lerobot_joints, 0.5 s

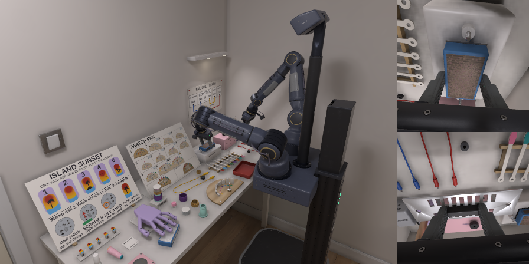R joints 1 16 -4 126 -50 21 38, 428 -250 965, 36 -1 -93, 2 100 0, 49. L joints 5 71 38 67 -43 56 -53, 585 -28 889, 0 -36 -93, 100 -1 0, 55. Torso joints 557. Base. Camera -295 1213 1595, 56 -74 -37, -80 -59 -3
{"right_j1.pos": 1.0, "right_j2.pos": 16.2, "right_j3.pos": -3.8, "right_j4.pos": 126.0, "right_j5.pos": -50.3, "right_j6.pos": 21.3, "right_j7.pos": 37.7, "right_grip.pos": 44, "left_j1.pos": 4.8, "left_j2.pos": 70.8, "left_j3.pos": 38.5, "left_j4.pos": 66.7, "left_j5.pos": -43.3, "left_j6.pos": 56.0, "left_j7.pos": -53.3, "left_grip.pos": 50, "t1.pos": 557.3, "forward.pos": 0.0, "left.pos": 0.0, "turn_left.pos": 0.0}

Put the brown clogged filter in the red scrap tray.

{"right_j1.pos": 1.0, "right_j2.pos": 16.2, "right_j3.pos": -3.8, "right_j4.pos": 126.1, "right_j5.pos": -50.3, "right_j6.pos": 21.3, "right_j7.pos": 37.6, "right_grip.pos": 35, "left_j1.pos": 9.4, "left_j2.pos": 54.6, "left_j3.pos": 38.2, "left_j4.pos": 93.7, "left_j5.pos": -42.3, "left_j6.pos": 46.3, "left_j7.pos": -42.0, "left_grip.pos": 41, "t1.pos": 557.3, "forward.pos": -0.1, "left.pos": 0.1, "turn_left.pos": 0.0}
